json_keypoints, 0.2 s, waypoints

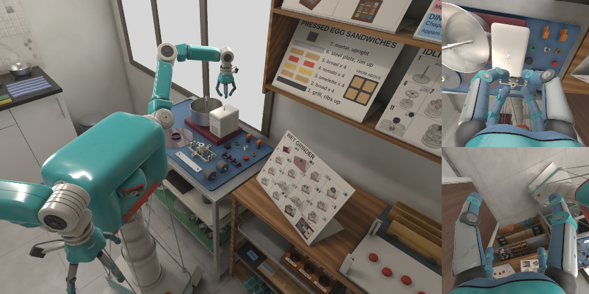R 314 -367 395, 0 0 -100, 0 100 0, 126, tips 0 -73 123, 72 0 123, 0 72 123, -72 0 123. L 170 693 302, 0 -1 -100, 87 49 0, 32, tips 0 23 123, 22 0 123, 0 -22 123, -23 0 124. Base. Camera 729 -555 1035, -33 71 -63, 90 43 0
{"right": {"points": [314.5, -367.1, 515.5, 314.5, -440.1, 395.4, 314.2, -294.0, 395.5], "thumb": [0.0, -72.6, 123.2], "index": [72.4, 0.0, 123.3], "middle": [0.0, 72.4, 123.3], "ring": [-72.4, 0.0, 123.3]}, "left": {"points": [169.4, 694.0, 421.7, 192.2, 705.9, 301.7, 147.1, 680.5, 301.8], "thumb": [0.0, 22.8, 122.8], "index": [22.5, 0.0, 122.8], "middle": [0.0, -22.3, 123.0], "ring": [-22.7, 0.0, 123.6]}, "base": [0.0, 0.0, 0.000]}

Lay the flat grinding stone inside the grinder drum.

{"right": {"points": [314.3, -366.8, 515.7, 314.2, -439.8, 395.7, 314.3, -293.7, 395.7], "index": [72.3, 0.0, 123.3], "ring": [-72.3, 0.0, 123.3]}, "left": {"points": [168.2, 694.7, 421.8, 190.6, 707.2, 301.7, 145.3, 681.6, 301.9], "index": [23.0, 0.0, 122.5], "middle": [0.0, -22.2, 123.0], "ring": [-22.8, 0.0, 123.6]}, "base": [-3.7, -2.6, 0.087]}
